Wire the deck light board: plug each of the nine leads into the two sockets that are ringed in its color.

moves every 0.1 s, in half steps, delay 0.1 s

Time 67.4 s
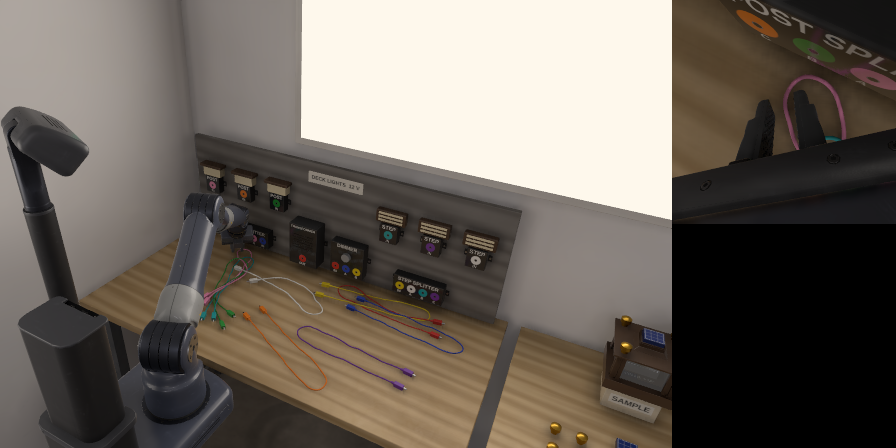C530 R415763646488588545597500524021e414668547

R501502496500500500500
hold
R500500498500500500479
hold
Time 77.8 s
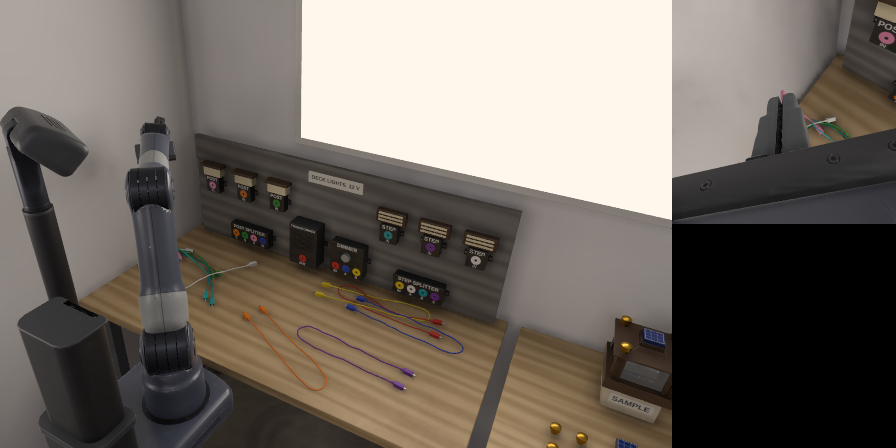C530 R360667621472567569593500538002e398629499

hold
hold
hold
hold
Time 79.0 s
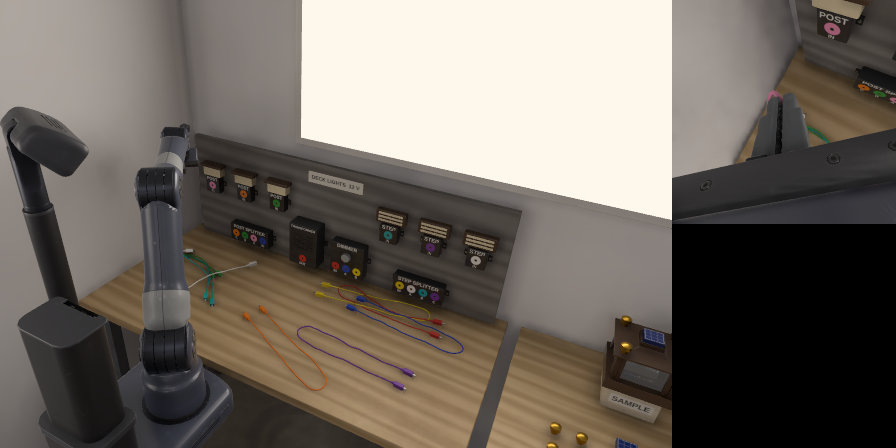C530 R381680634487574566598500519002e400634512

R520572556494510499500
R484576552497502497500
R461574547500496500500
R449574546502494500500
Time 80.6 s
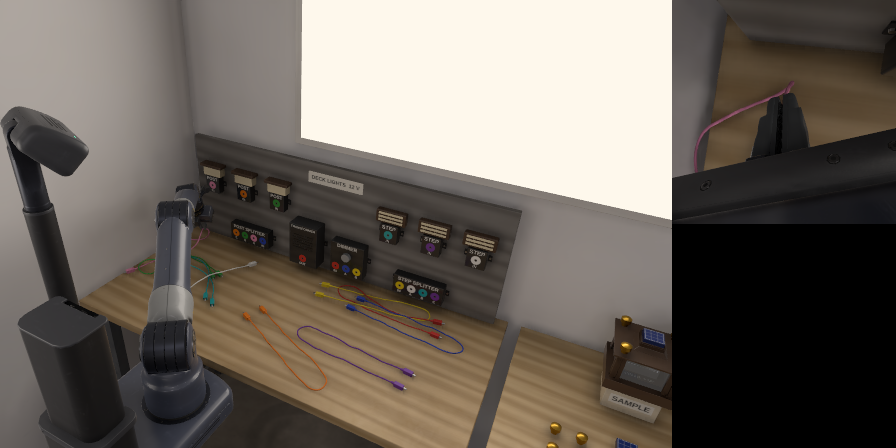C530 R386750660507586551599500485002e394675550

R576550470491532502500
R554544477494520501500
R532536485496510499522
R512518490
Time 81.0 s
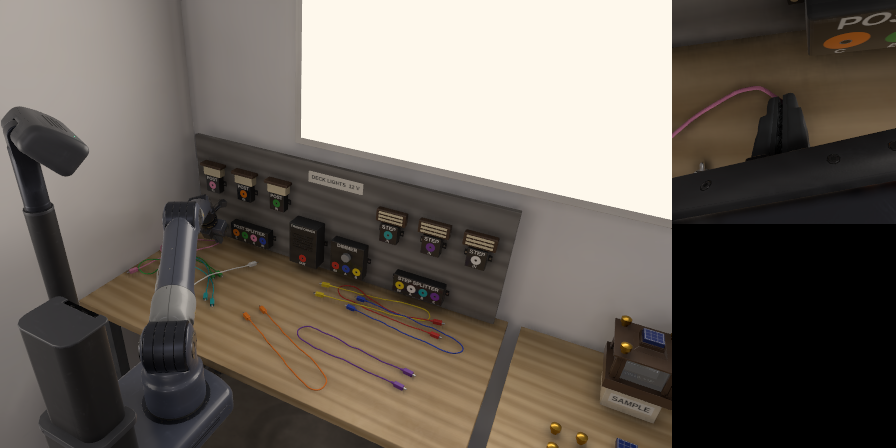C530 R398760655515588545595500469006e398676551

hold
R500496498
R500496498
R498484491
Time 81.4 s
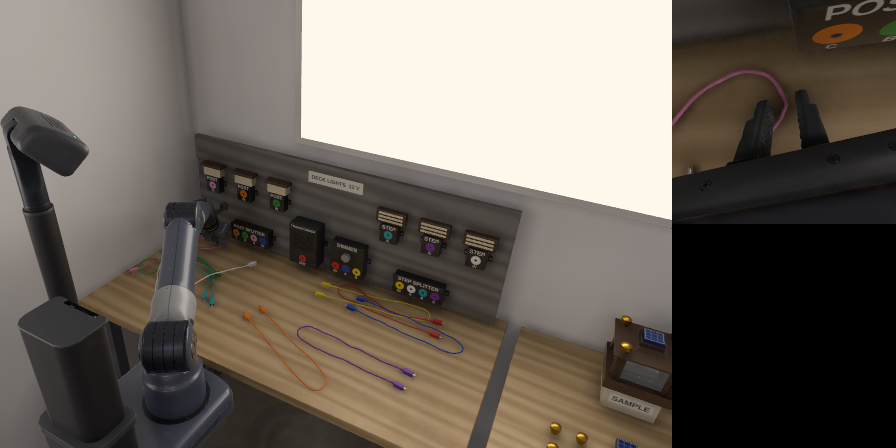C530 R399761655515588544595500469024e398676551

R495468485
R493456478
R493450474
R493452474
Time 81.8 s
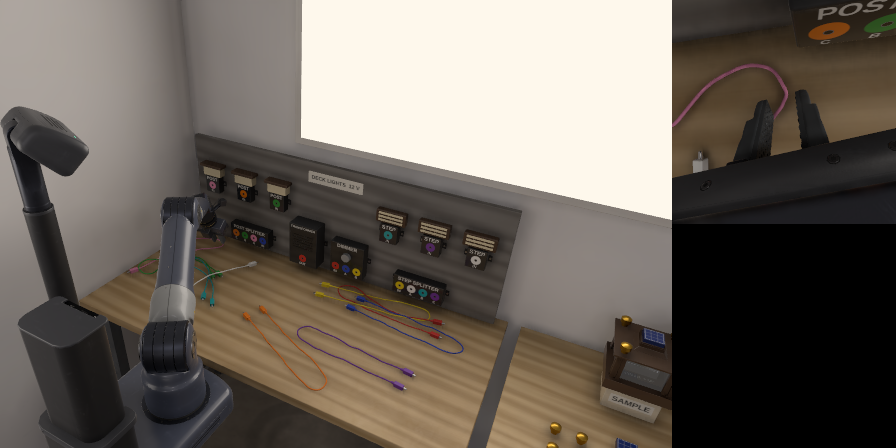C530 R397753651515588545595500469024e397669547

R495462478
R497478487
hold
hold
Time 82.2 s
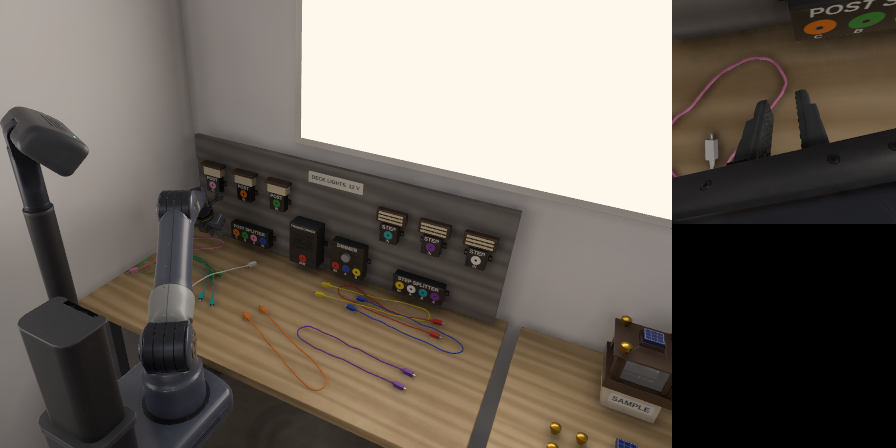C530 R397748648515588545595500469024e397664544

R474486486493480503507
R447472472485460505518
R425460459477444503500
R411458450473432500519
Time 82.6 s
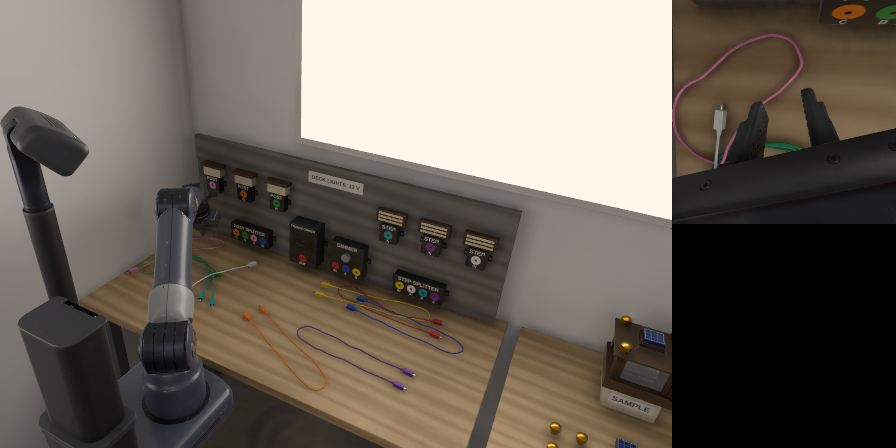C530 R387743643502593537600500495042e396661542

R401452445470426495500
R404452444471424492514
R408454445472426490500
R418456447474432486508
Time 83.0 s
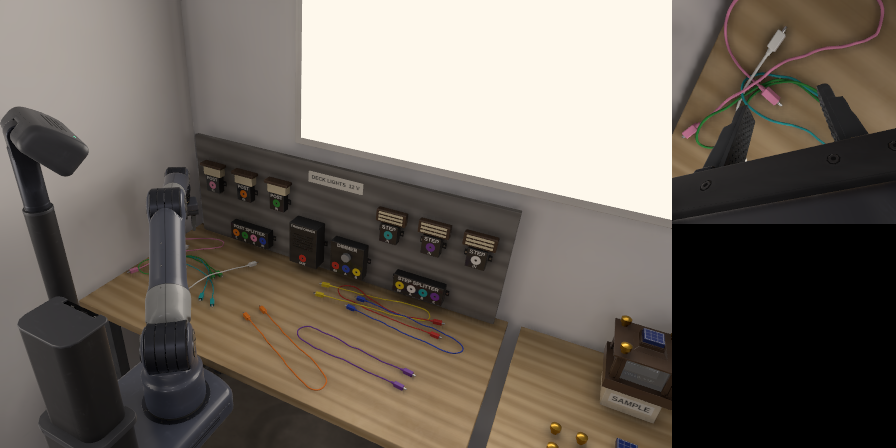C530 R366733632492599514587500549065e389663542

R436464457482446488500
R456474470488462491500
R479486483493480494500
R493496492
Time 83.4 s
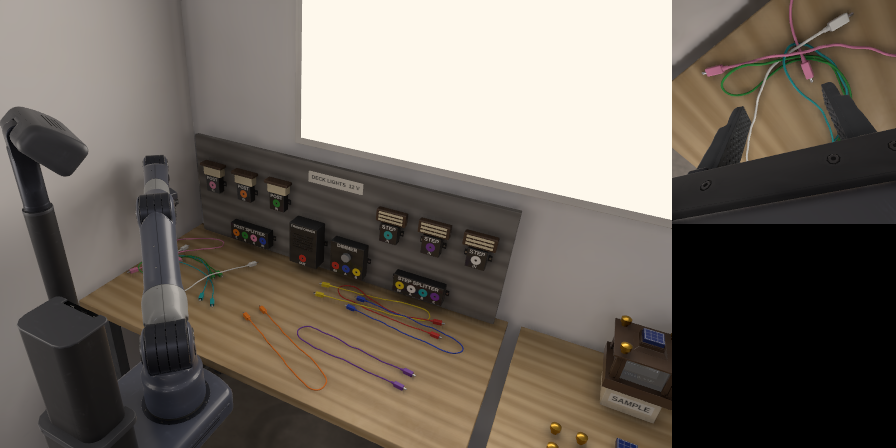C530 R355727625497600503568500573070e383667543

hold
hold
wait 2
R528504496503516503496
R559510491508534508490
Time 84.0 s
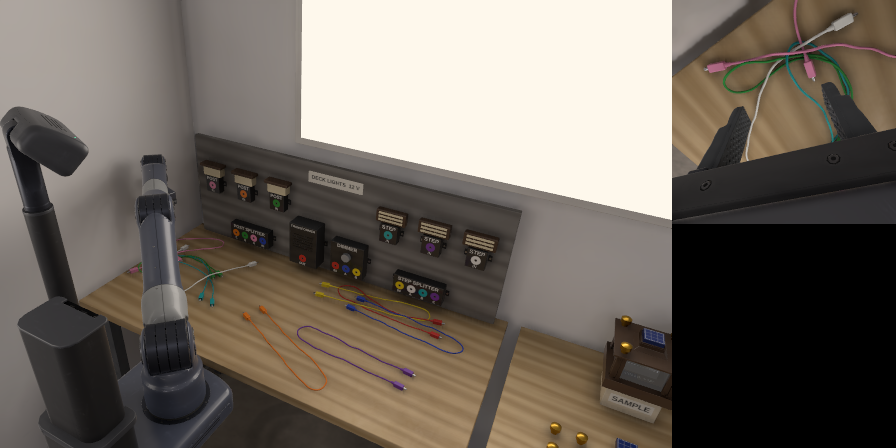C530 R357728625497600503572500570066e384665542

R587514486512548511500
R602518484516556510494
R612520484519562508500
R616520483519566506494
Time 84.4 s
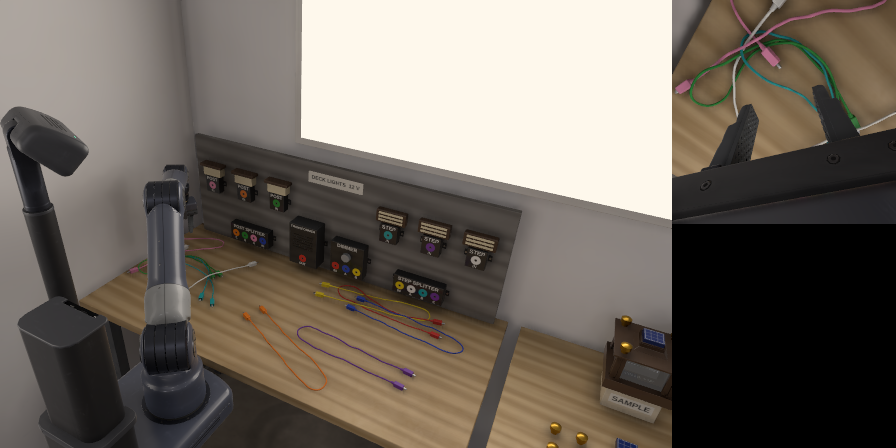C530 R378732622494598517593500536054e395650533

R621524482520566504500
R621522482520564502494
R623522482520564500500
R621520482521564497494
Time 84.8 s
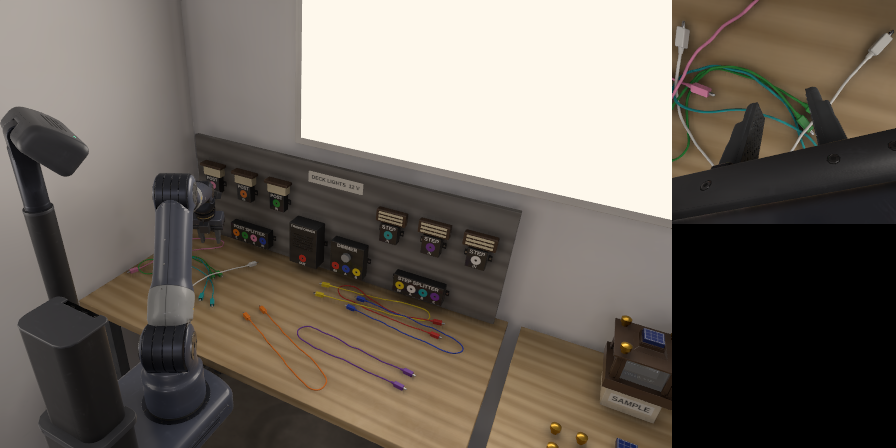C530 R405738619504594532599500487042e404643525

R615520480520562494500
R604518482516556493500
R585514486511544494500
R562510489508532493500
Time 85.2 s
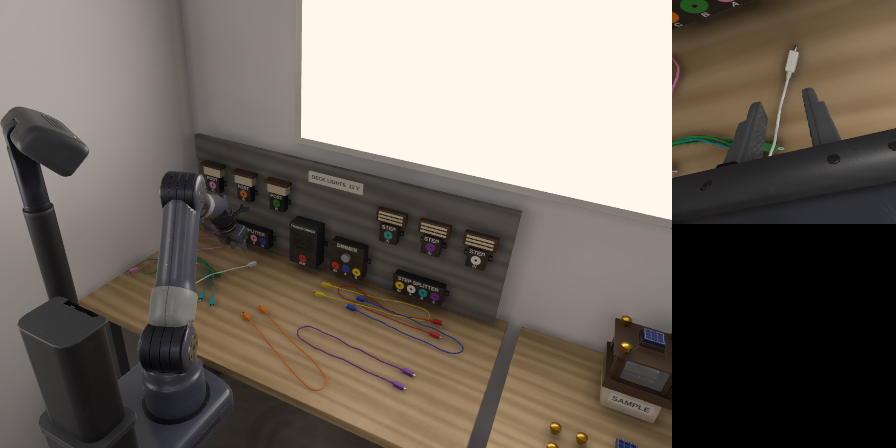C530 R427742615523590538585501448036e409642524

R530504492505518495500
R509500496502506498497
hold
hold
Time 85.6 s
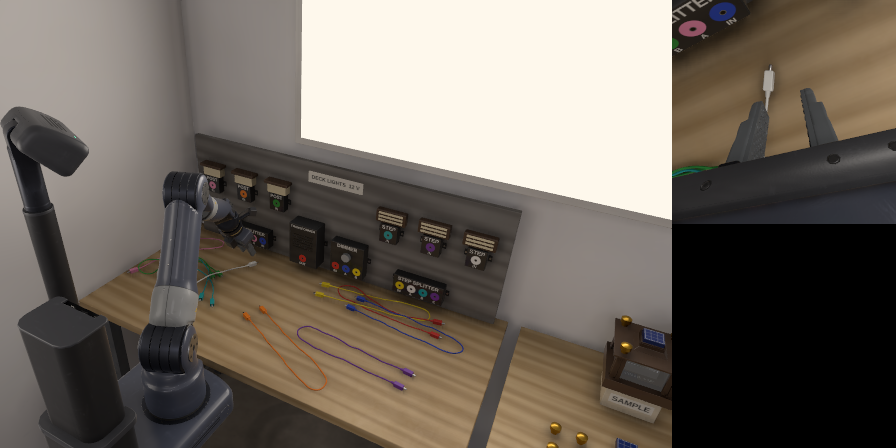C530 R431743614527588538581500441033e410642524

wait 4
R500500498
hold
hold
hold
B500503500
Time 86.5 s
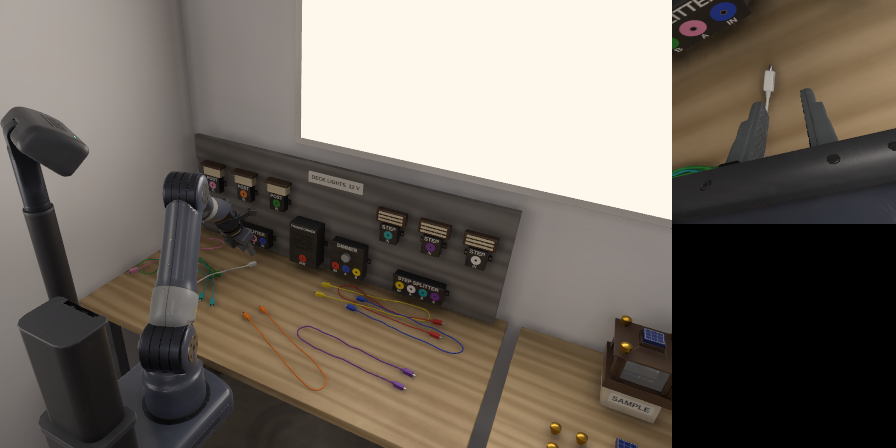C530 R431743615527588538581500441033e410642524

B500513500
B500528500
B501542500
B501551500
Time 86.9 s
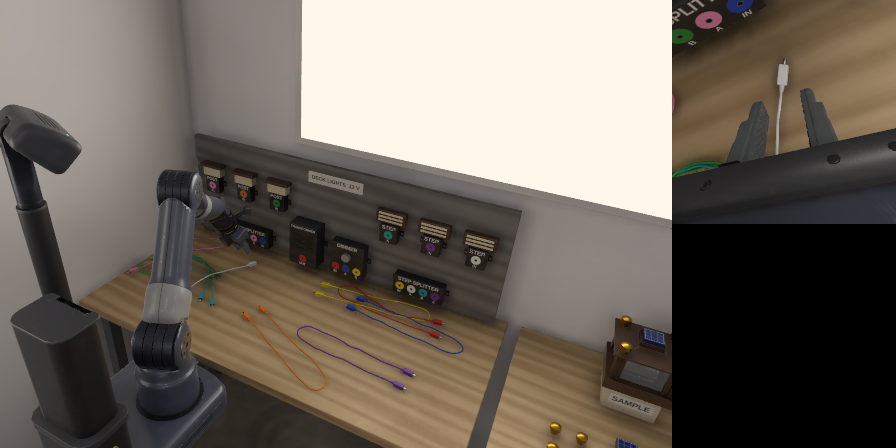C530 R422743620527588538581501441033e400642529

B501556499
B501560499
B501558500
B501552500
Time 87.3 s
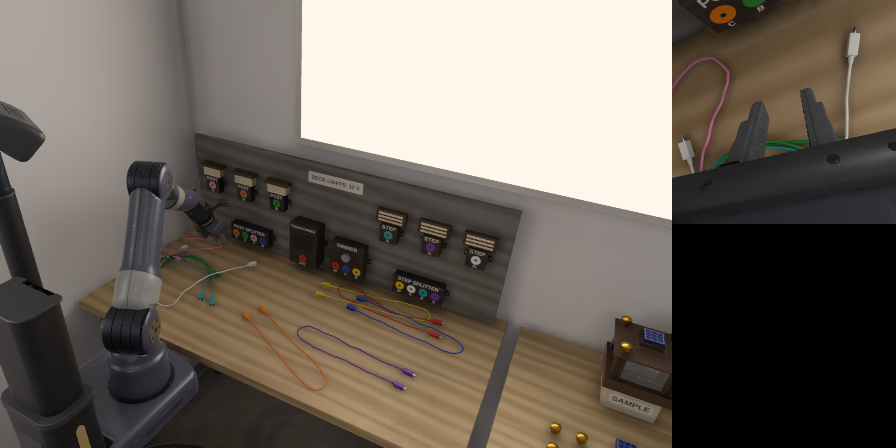C530 R399743632528588538581500441033e378642542

B501543500
B501532500
B500518500
hold
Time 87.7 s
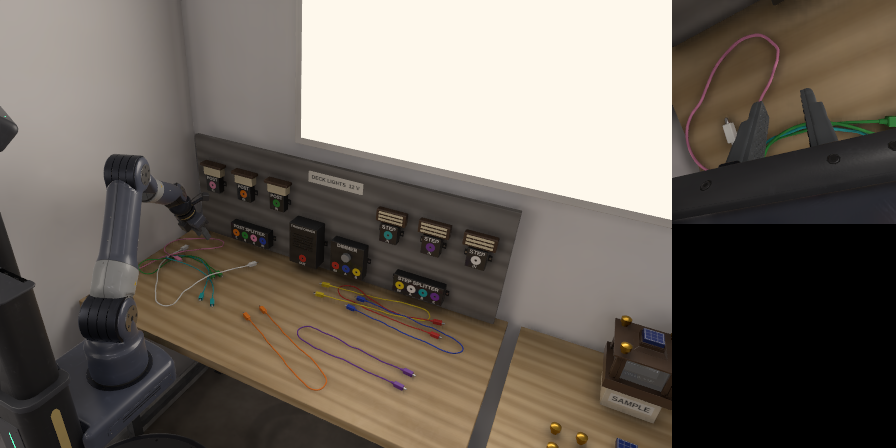C530 R386743639528588538581500441033e366642549

hold
hold
hold
hold
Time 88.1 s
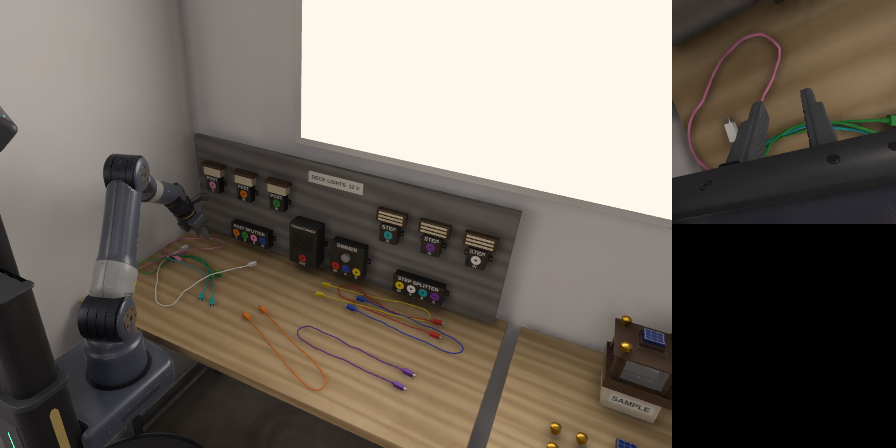C530 R387743639527588538581500441033e366642549

hold
hold
R509510514500500500497
R518522531500500500493
R526532541
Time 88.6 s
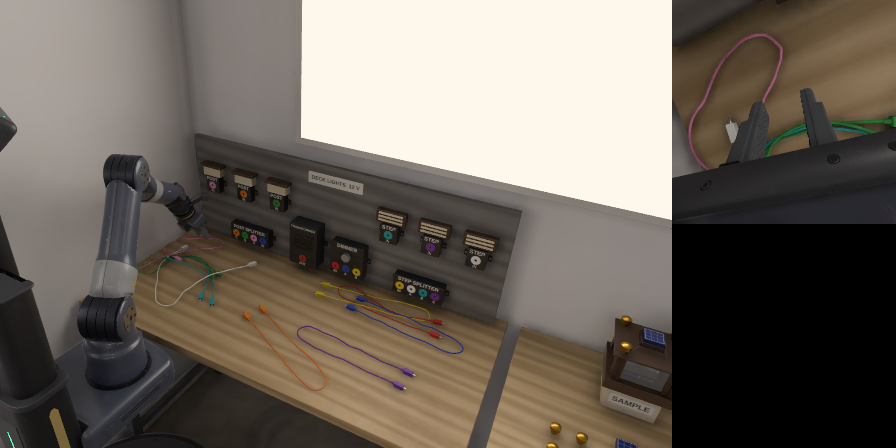C530 R388745642528588538581500441026e367645552

R527532543
R523526536
R517518526
R508508512
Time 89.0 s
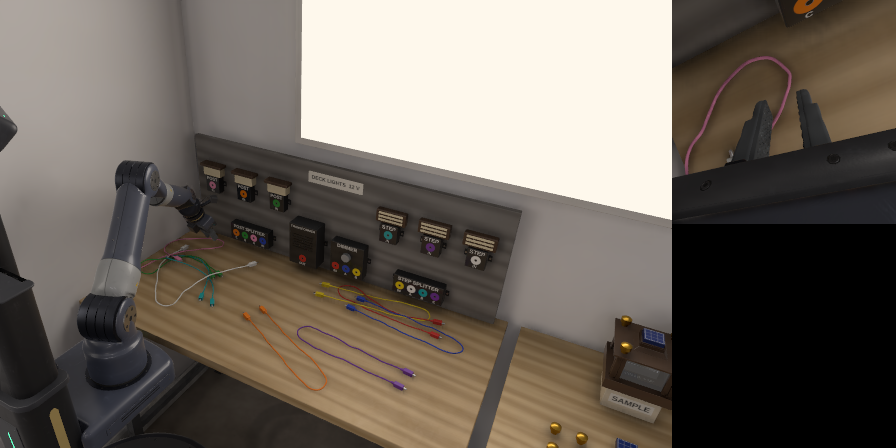C530 R393751650527588538581500441026e369652560

R503502503500500500497
hold
hold
hold
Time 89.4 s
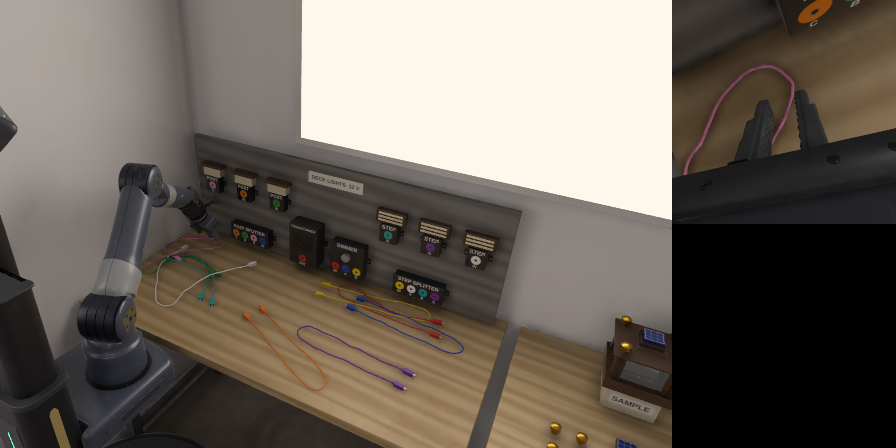C530 R394752652527588538581500441023e370653560

hold
R504502499500512500500
R508508502500522500500
R509514504502528500500
R512516503502532500500
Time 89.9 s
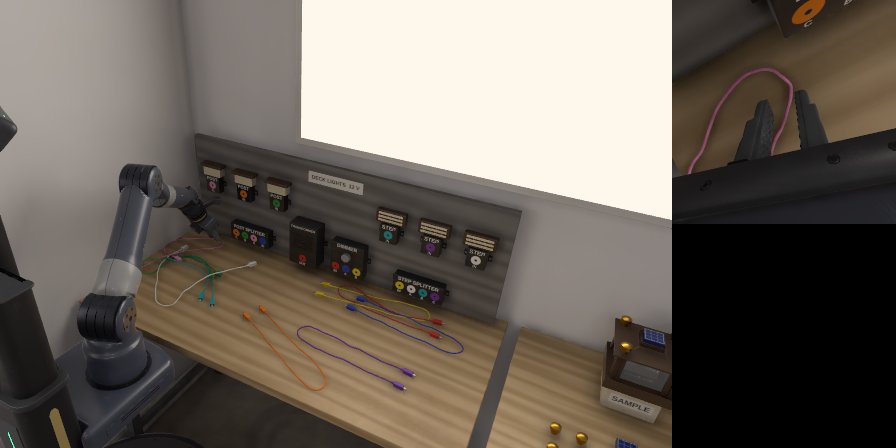C530 R395754652531588535574500433023e369656563

R514514503500534500500
R514516503500534500500
R512520503500532500500
R510526502500530500500
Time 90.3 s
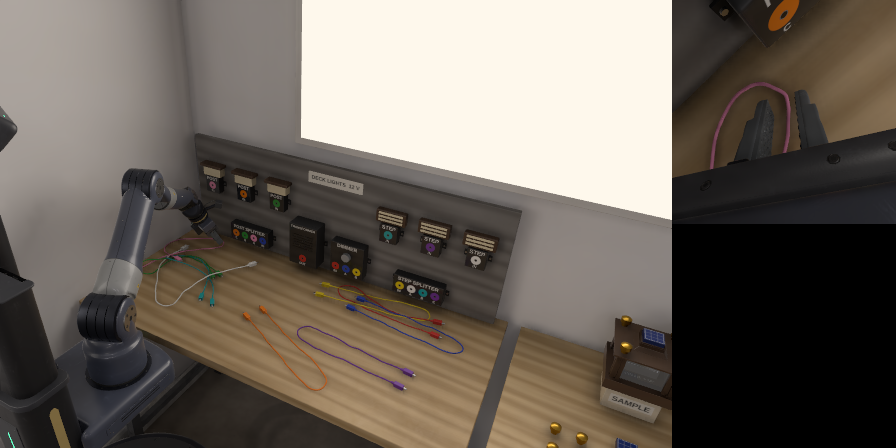C530 R398758653539588526555500416023e368662568

R506528501500520500500
R502526500500510500500
R500514498
hold
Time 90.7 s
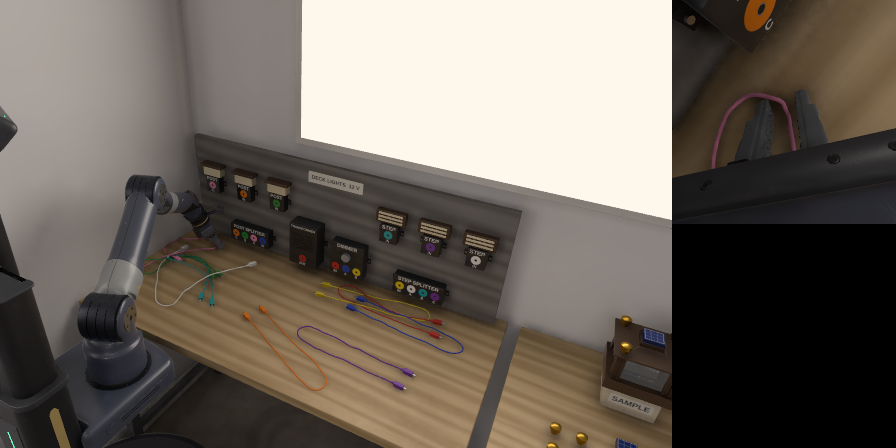C530 R398763654542588520543500410023e368667571

hold
R502500498502500500477
hold
hold
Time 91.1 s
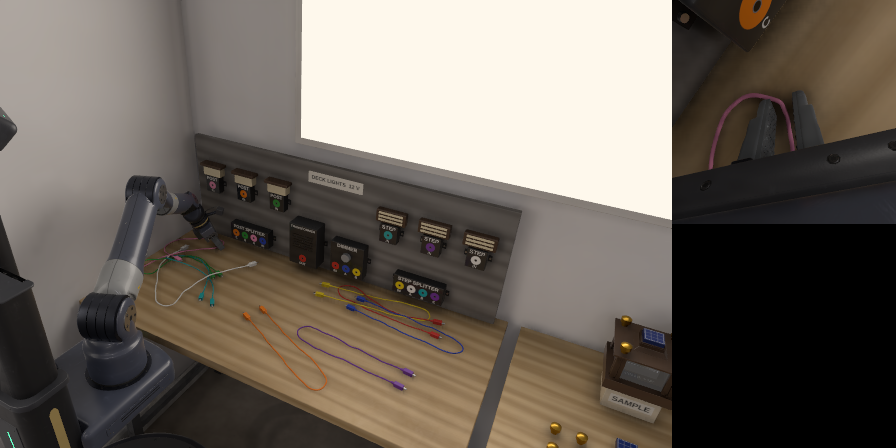C530 R399763654542588520543500410010e368667571

R500500500500498500500
hold
hold
hold
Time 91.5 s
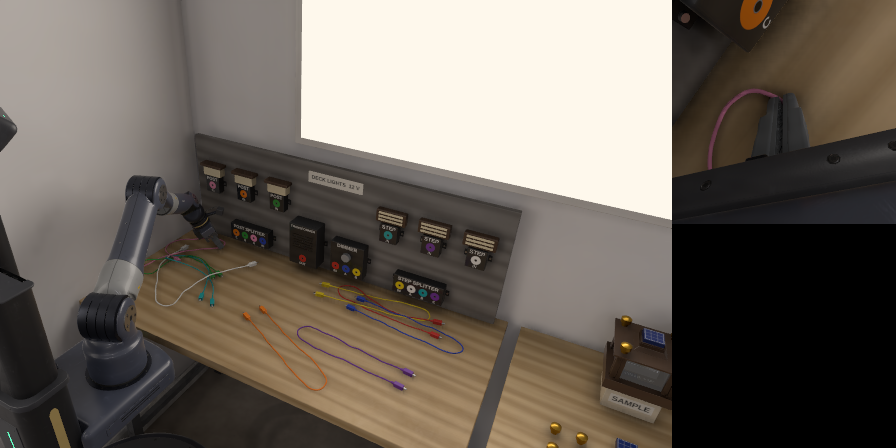C530 R399763654542588520544500410002e368667571

hold
hold
R491478494500484500500
R480454487500466500500
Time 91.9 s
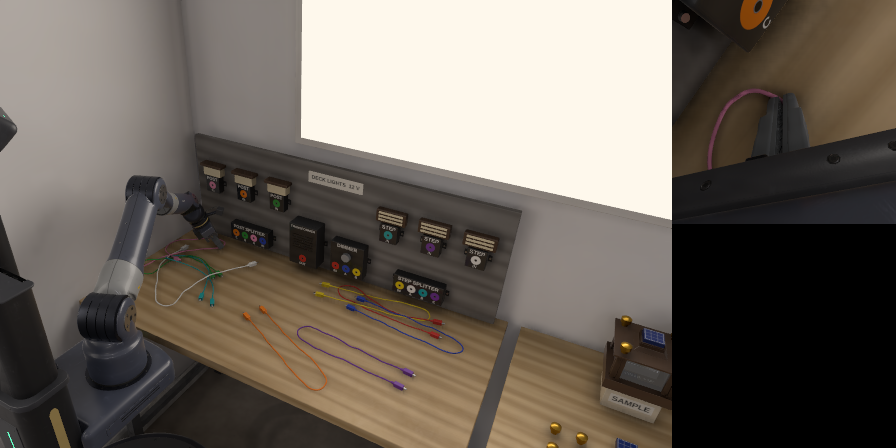C530 R398762654542588522548499412002e368665570

R472428479502450500500
R466418476500444500500
R460412477500446498500
R455412480502452498500
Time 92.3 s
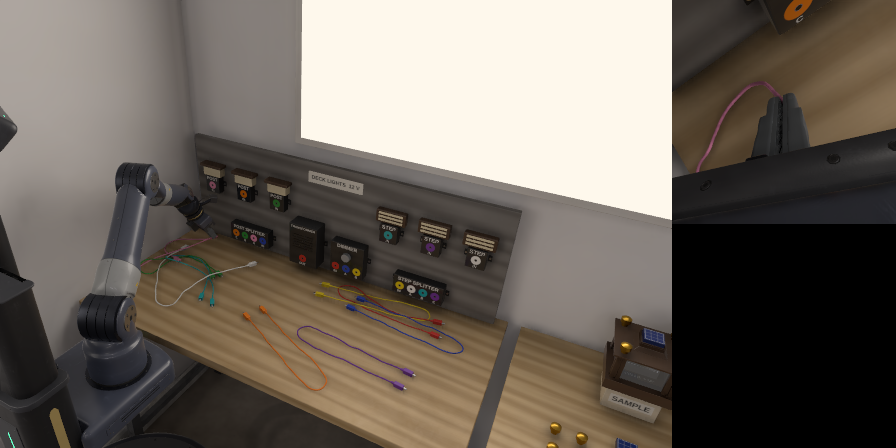C530 R390746649530588537578500437002e367649557

R452412483502456498500
R450412485502460498500
R450416485504464499500
R448414484504464499500
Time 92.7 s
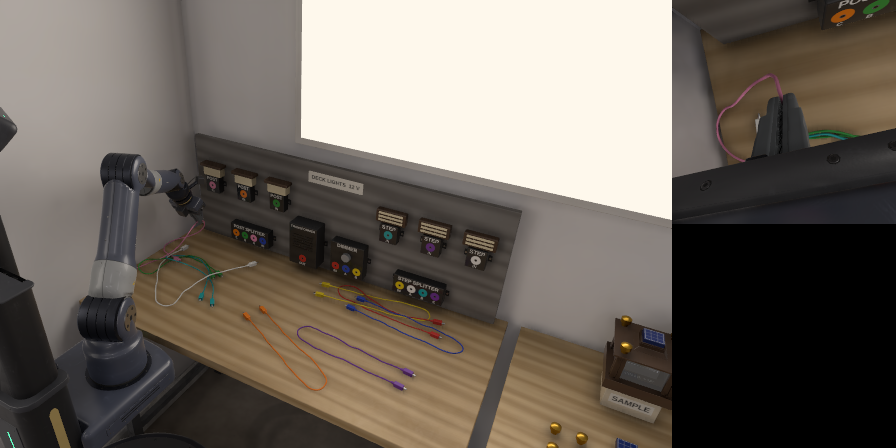C530 R379727646518586547593500464002e365638544

R446414484505464497500
R445416482507464497500
R441420479506462499500
R438424476506462501500
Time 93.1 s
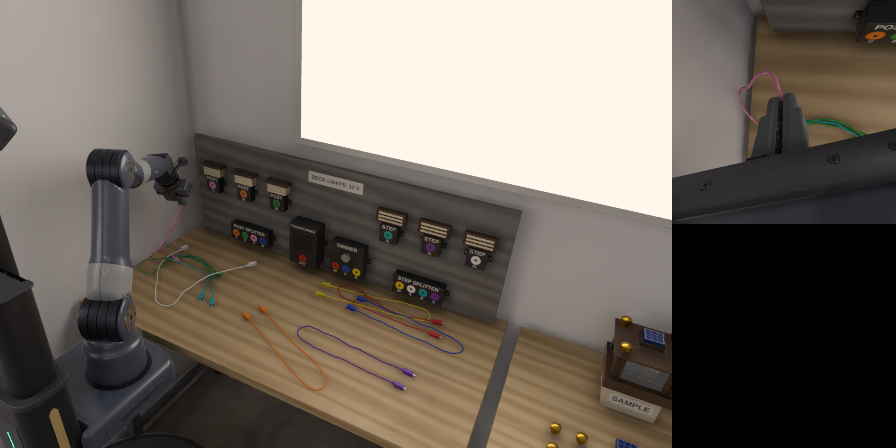C530 R367709643505584554600500491002e362632532

R434426473508462500500
R433426471508460500500
R435424471508460502500
R442422477510464502500
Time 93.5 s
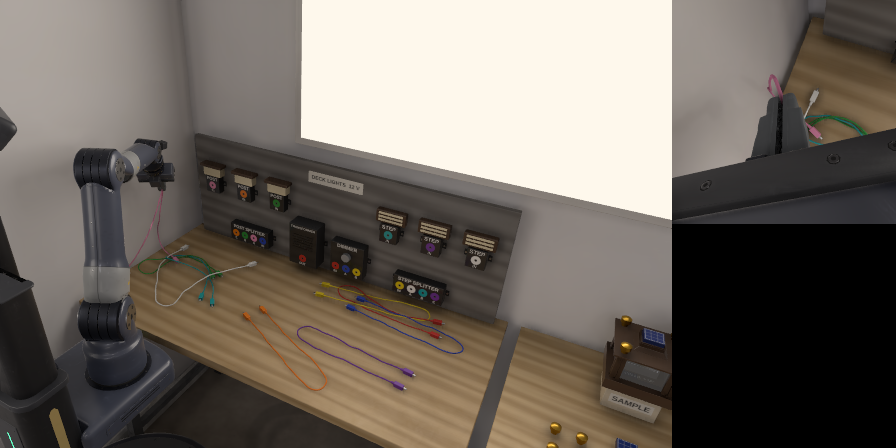C530 R352693637488581558598500520002e361627521

R460418487511472505500
R478418499511478505500
R494432507509486504500
R502450509506494501500
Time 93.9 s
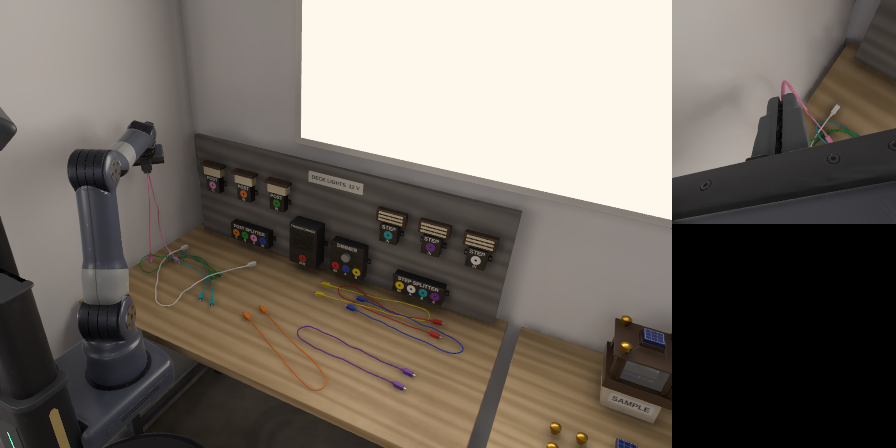C530 R346676636476575561593500537002e361626517

R503474505504498501500
R502490500
hold
hold
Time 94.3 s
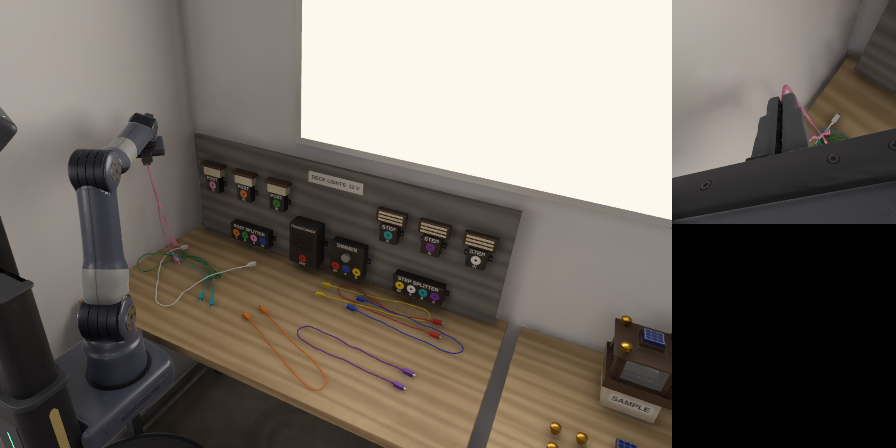C530 R346673637475574562593500538002e361626517

hold
hold
hold
hold
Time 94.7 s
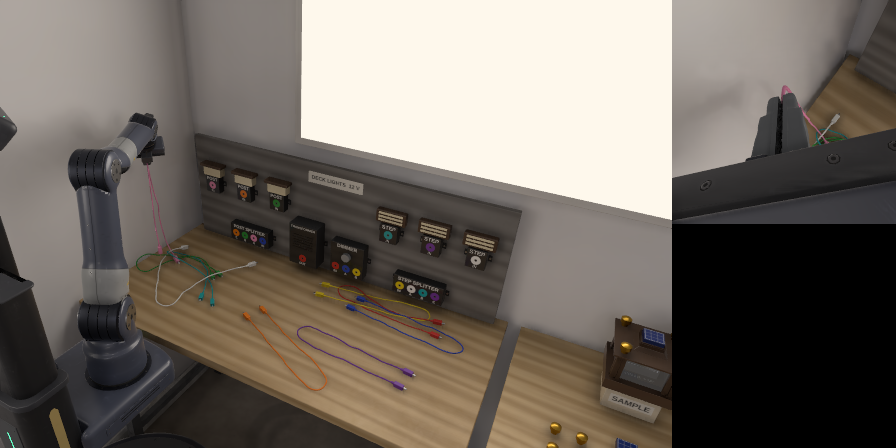C530 R346673637475574562593500538002e361626517

hold
hold
hold
hold
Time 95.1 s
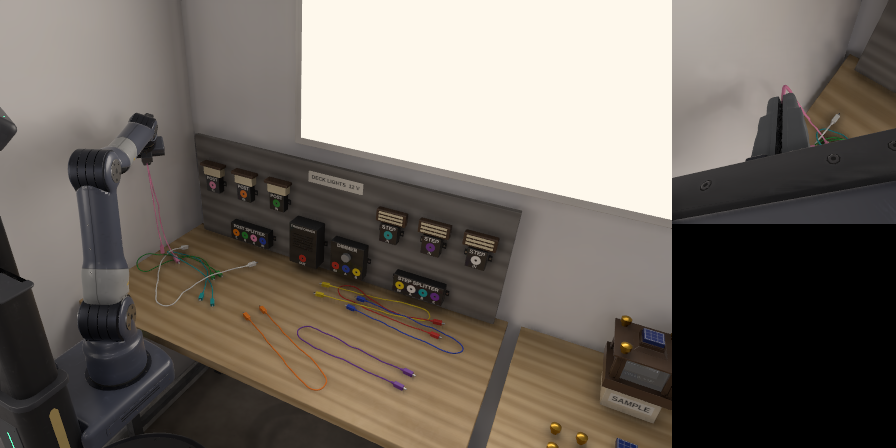C530 R346673637475574562593500538002e361626517

hold
hold
R510494519502500500500
R522490540504500501500
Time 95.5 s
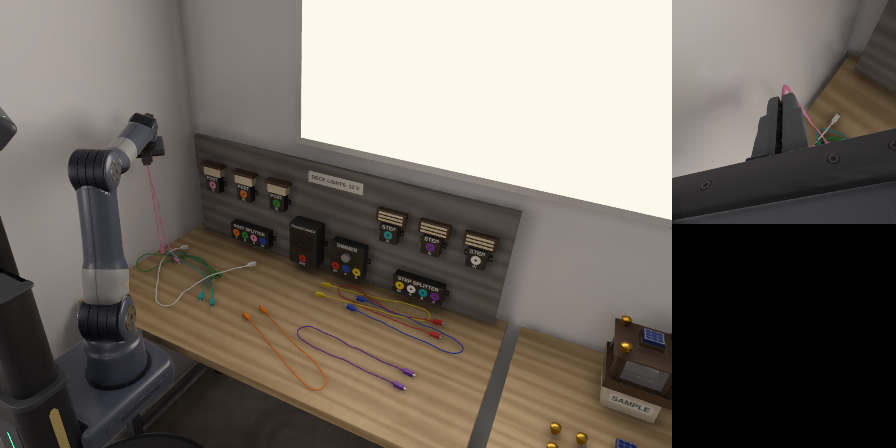C530 R347672639475574562593500538002e362627518

R532488560505500503500
R538482570509500504500
R537470572511502505500
R536454567515504505500
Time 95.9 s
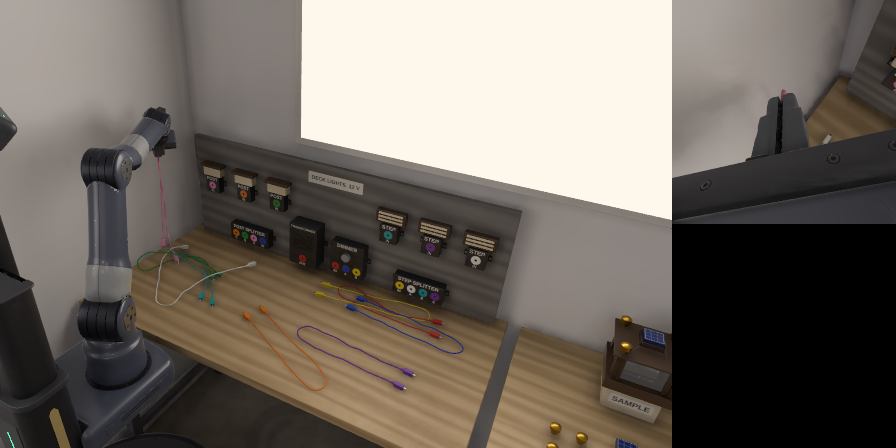C530 R354668654473570566593500537002e364631531

R533444556517504506500
R529440545517504506500
R521448533513504505500
R516462522509502504500
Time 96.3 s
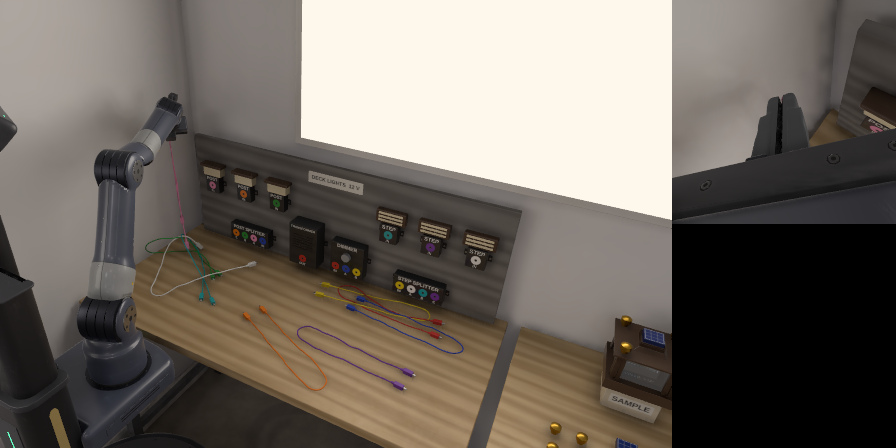C530 R360657665473561574594500535002e367635539

R506478510508502502500
R502492500
R501496496500500500500
R501498496
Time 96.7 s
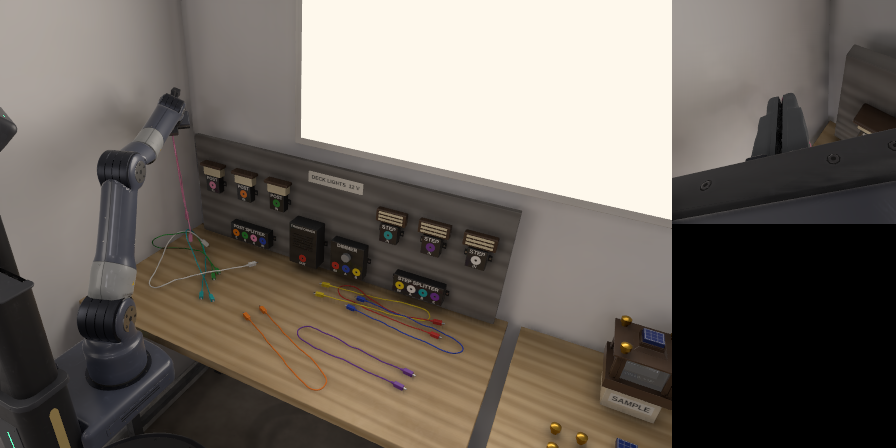C530 R361654666473559576594500534002e367636539

hold
hold
hold
hold
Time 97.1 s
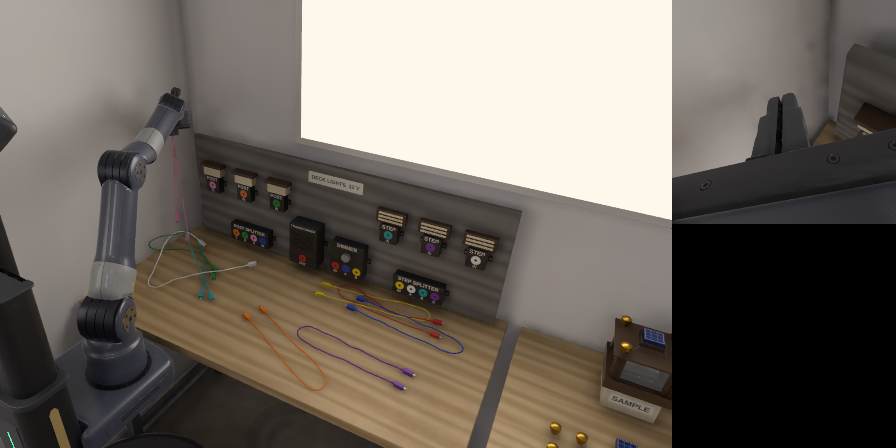C530 R361655666473559576594500534002e367636540

hold
hold
hold
hold
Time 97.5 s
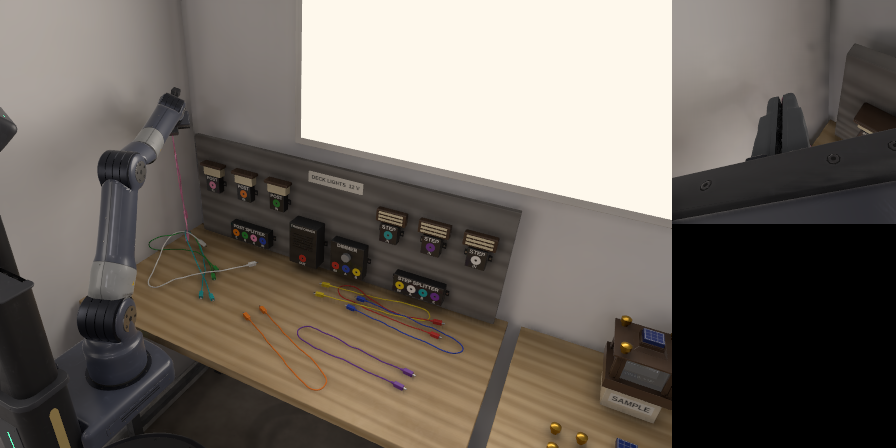C530 R361655666473559576594500534002e367636540

hold
hold
hold
hold
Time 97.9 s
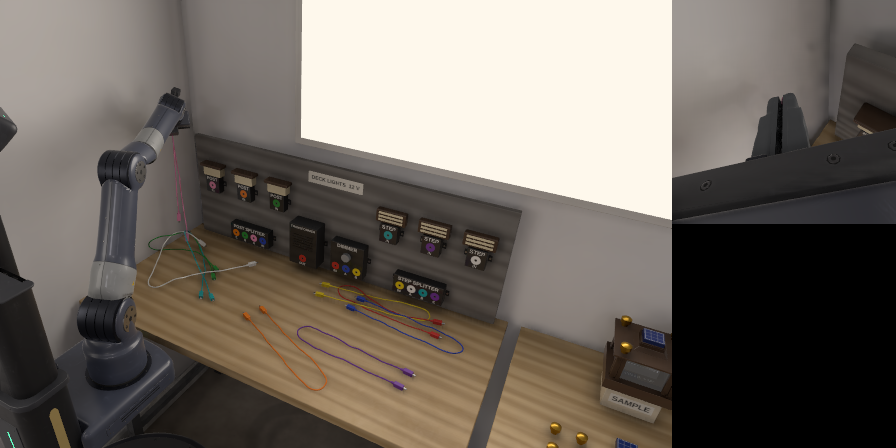C530 R361655666473559576594500534002e367636540

hold
hold
hold
hold
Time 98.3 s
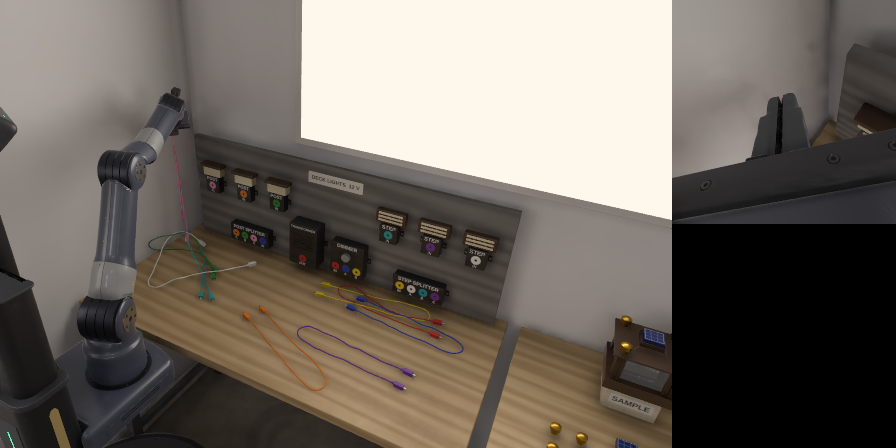C530 R361655666473559576594500534002e367636540

hold
R502498474498502500500
R501500449496502499500
R500498426495502497500
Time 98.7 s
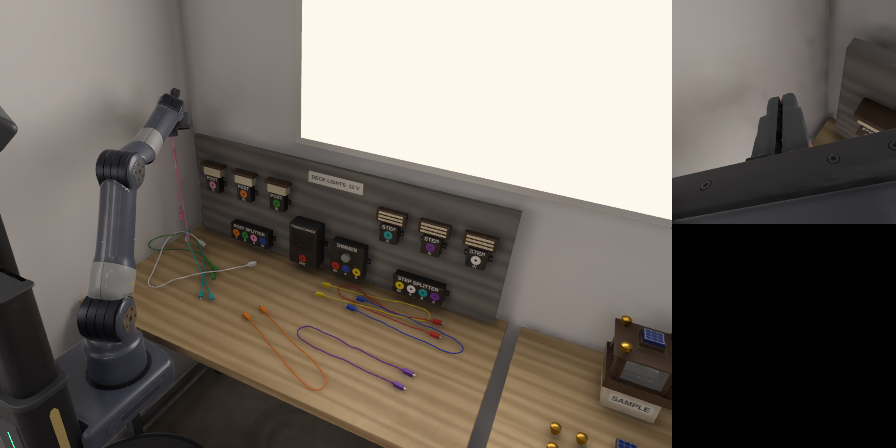C530 R361655661473560575594500533002e367633534

R499502414493504496500
R500502408492506498500
R500502406490504498500
R506506407490506498500
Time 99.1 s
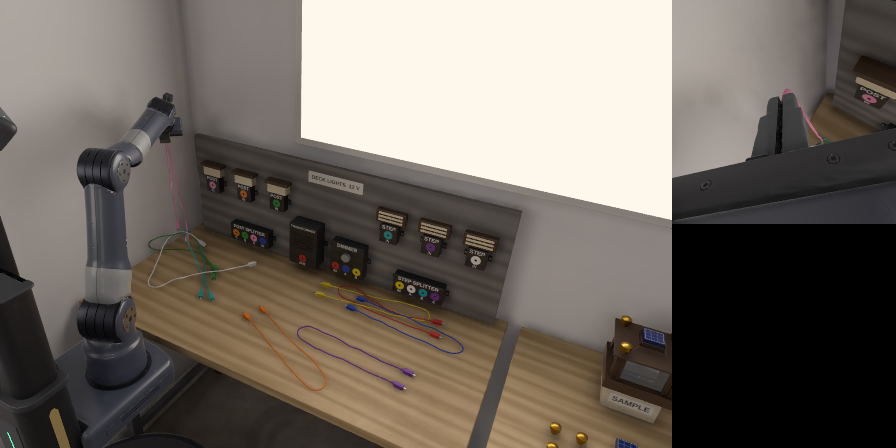C530 R361656642477565573595500530002e364626516

R512514408490508498500
R518520412490508498500
R520528418488510497500
R516548436486510497500
